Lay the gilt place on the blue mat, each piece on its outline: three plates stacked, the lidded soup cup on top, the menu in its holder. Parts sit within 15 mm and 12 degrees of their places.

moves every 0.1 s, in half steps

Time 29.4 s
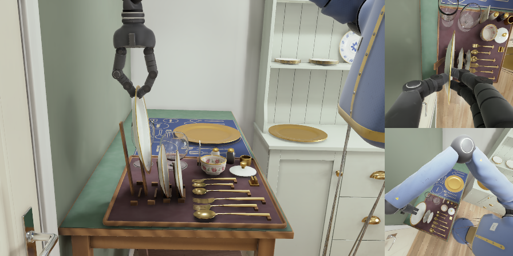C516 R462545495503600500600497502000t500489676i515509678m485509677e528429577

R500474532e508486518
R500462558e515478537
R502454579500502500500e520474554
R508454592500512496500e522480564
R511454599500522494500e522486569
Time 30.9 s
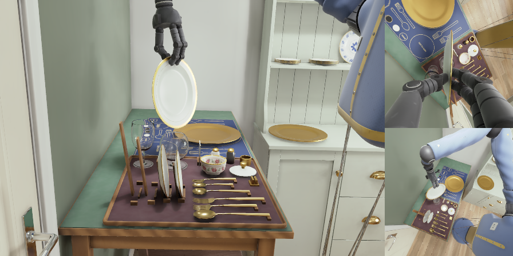C516 R483532570516598487577480439000t500489676i515509678m485509677e557423641

R557506591494534492500e560536599
R556506594494536492500e569538599
R556508594494536492500e574540595
R555508592493534494500e579542591
R555508592493534494500e584544589
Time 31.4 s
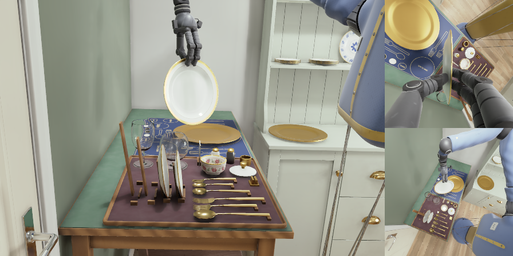C516 R498535596515596476552471419000t500489676i515509678m485510677e578433668

R555510592493534494500e589548584
R555514592491534495500t500517492i500483492e591554579
R554520590491534495500e595556573
R554530588492532497500e595562567
R551540583494532496500e592566560
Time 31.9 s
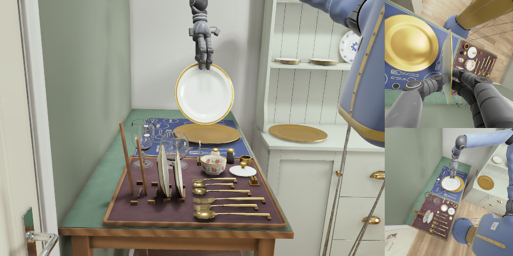C516 R513542621509593464523463410000t500489676i515509678m485510678e605447689

R546554574494532496500e587570553
R540566561493528499500
R527566539493524499500
R514560518496518500500
R505548502498510501500
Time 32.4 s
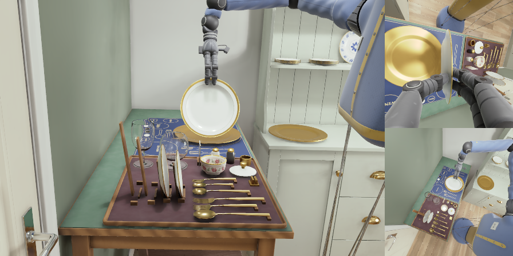C516 R520561633501591458502458409000t500489676i515509678m485510678e623464699

R503536501
R500522522496500500500
R501518545491500499500
R502522568489500500500
R501532582487500501500
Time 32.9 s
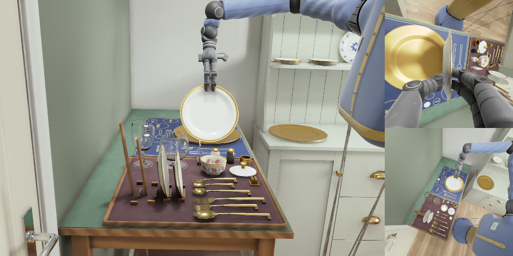C516 R520569644501588452502452412000t500489676i515509678m485510678e627470701

R498544585485500500500
R498554583485500500500e492520501
R499562576485500500500e482518499
R500568567485502500500e472522496
R500576563485502500500e464526496
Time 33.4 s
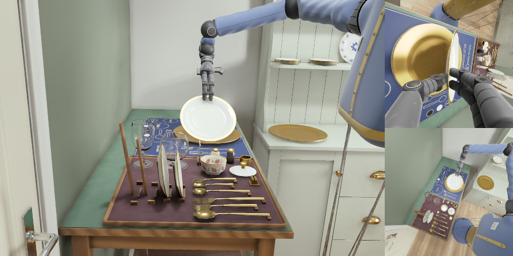C516 R520586666501579439501439421000t500488676i515508677m485509677e624476701

R501584554486500502500e450530488
R501590545487500501500
R501588534487500501500
R500574522
R503556512e471544493
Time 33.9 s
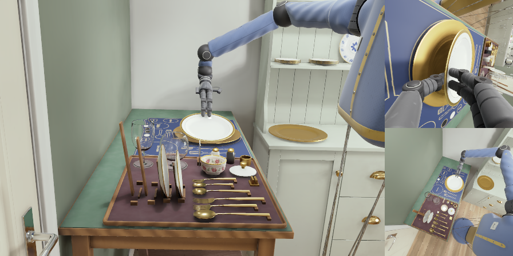C516 R519608677502572430502430428000t500487677i515508677m485509677e613485699

R503536503502502499500e480540493
R504524500e482528492
R502510499503500501500i500486493m500488495e483514496
Re488508496
hold
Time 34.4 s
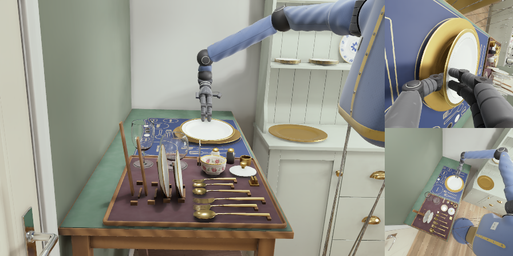C516 R520613677501572430501430428000t500486677i515508677m485508676e611491698

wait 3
R501496497
hold
Rt500521490i500486494m500489496
R501496497
hold
Rt500516493i500489496m500492497
Rt500506498i500496499m500497499
R503496497503498501500t500499500i500501500m500501500e488510496
Rt500498500i500502500m500502500
R501496497t500498499i500504500m500504500
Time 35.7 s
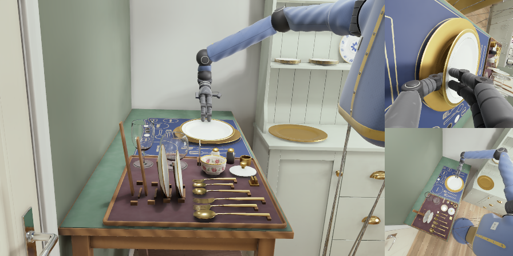C516 R520613677502572431502431428003t500483678i515509677m485509677e611492698

R501496497500500500500t500497499i500505500m500505500
R501496502t500493499i500511501m500510501e482512494
R502496516t500493498i500510501m500509501e480514493
R501492530500502500500i500508501m500508501e475506491
R501478530t500498498
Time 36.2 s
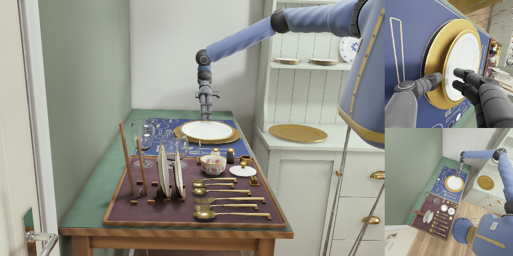C516 R519613681501572430501430428024t500473677i515520678m485520678e610493698

R501464523t500501498i500502500
R500456504503496501500t500502500
R494450481504492500500t500503501
R489456442508486499500
R483462412511482500500
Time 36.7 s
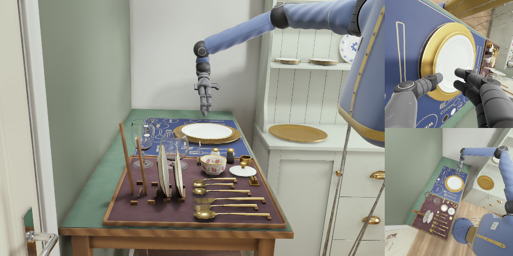C516 R518603680505574433505433426023t500476677i515522678m485522678e609487698

R480468394512478502500
R479474392512476502500e456480483
R479476392512476502500e448474478
R479478392510476502500
R481478391510476504500
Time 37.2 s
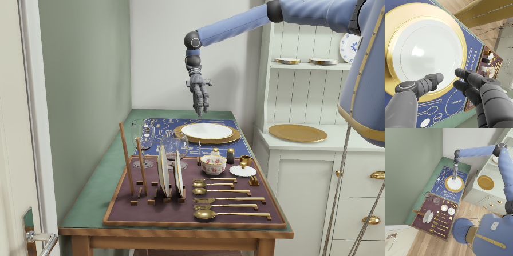C516 R511597651517581444523442422023t500476677i515522678m485522678e600480694

R481478391510476504500
R481478391511474506500e433478463
R479480392511474506500e429476460
R481480391511476506500e430478457
R480480389512474508500e429478454
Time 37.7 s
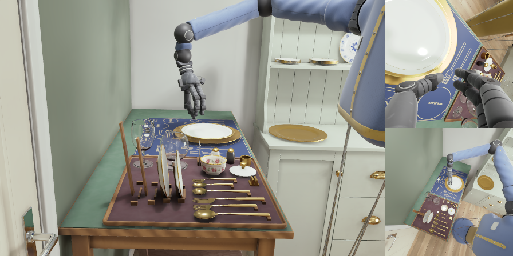C516 R505592623524588459544452424023t500476677i515522678m485522678e584474685

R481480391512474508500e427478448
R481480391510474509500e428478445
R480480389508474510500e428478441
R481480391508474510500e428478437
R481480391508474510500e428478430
